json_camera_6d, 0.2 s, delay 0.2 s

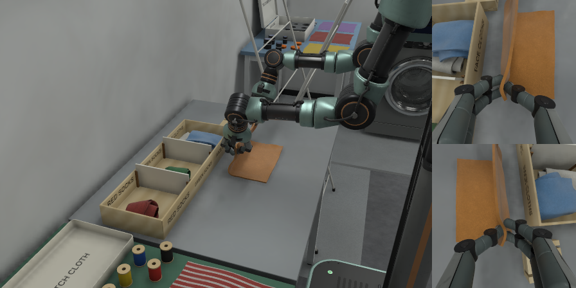R 141 -84 1544, -31 94 12, -91 -33 26, 0, tips 0 -7 145, 12 8 146, -12 6 146. L 67 21 1383, 1 51 86, 94 29 -19, 0, tips 0 7 143, 12 -7 145, -12 -7 145. Base. Camera 800, -1 -87 -50
{"right": {"position": [0.141, -0.084, 1.544], "rotation": [-0.280, 0.027, -0.960, -0.908, -0.332, 0.255], "gripper": 0.000, "thumb": [0.000, -0.007, 0.145], "index": [0.012, 0.008, 0.146], "middle": [-0.012, 0.006, 0.146]}, "left": {"position": [0.067, 0.021, 1.383], "rotation": [0.347, -0.808, 0.477, 0.938, 0.293, -0.186], "gripper": 0.000, "thumb": [0.000, 0.007, 0.143], "index": [0.012, -0.007, 0.145], "middle": [-0.012, -0.007, 0.145]}, "base": [0.000, 0.000, 0.000]}

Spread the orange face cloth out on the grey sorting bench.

{"right": {"position": [0.168, -0.071, 1.538], "rotation": [-0.256, 0.017, -0.966, -0.878, -0.422, 0.225], "gripper": 0.000, "thumb": [0.000, -0.002, 0.142], "index": [0.012, 0.003, 0.145], "middle": [-0.012, 0.003, 0.144]}, "left": {"position": [0.090, 0.033, 1.378], "rotation": [0.366, -0.808, 0.462, 0.928, 0.357, -0.111], "gripper": 0.000, "thumb": [0.000, -0.002, 0.139], "index": [0.012, 0.001, 0.141], "middle": [-0.012, 0.000, 0.142]}, "base": [0.000, 0.000, 0.000]}
